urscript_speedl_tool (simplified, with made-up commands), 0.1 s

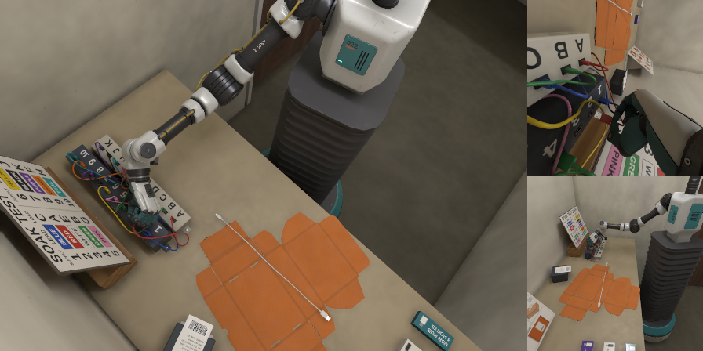R -261 1102 306, -48 56 -68, 82 3 -57, 0, tips 18 38 107, 19 53 109, 6 44 68, -10 41 61, -21 40 55. Base. Camera 2041, 10 91 40, 99 -11 0

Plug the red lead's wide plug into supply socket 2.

speedl(in_tool([0.000, 0.000, 0.000, 0.00, 0.00, 0.00]), a=5)
rq_move(255)
set_thumb([0.000, 0.000, 0.000])
set_index([0.000, 0.000, 0.000])
set_middle([0.000, 0.000, 0.000])
set_ring([0.000, 0.000, 0.000])
set_little([0.000, 0.000, 0.000])
set_base([0.000, 0.000, 0.00])
